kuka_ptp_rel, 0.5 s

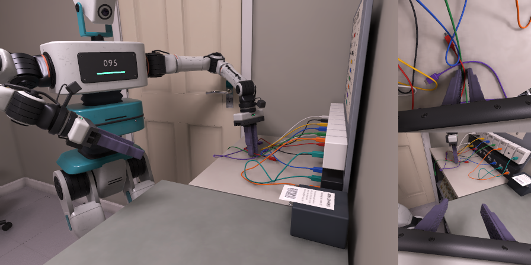R joints 125 58 -147 125 -10 17 -91, 400 -81 966, 18 82 -54, 98 -21 0, 80. L joints 92 81 -111 106 81 -62 21, 424 434 821, 17 -2 -98, -11 -99 0, 15. Torso joints 353. Base. Camera 1013 -391 1193, -71 64 -27, 68 73 -4

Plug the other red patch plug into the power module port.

L: PTP_REL {A1 -0.03, A2 -0.07, A3 0.08, A4 -0.09, A5 0.12, A6 -0.12, A7 -0.17}
L: GRIP(0.0)
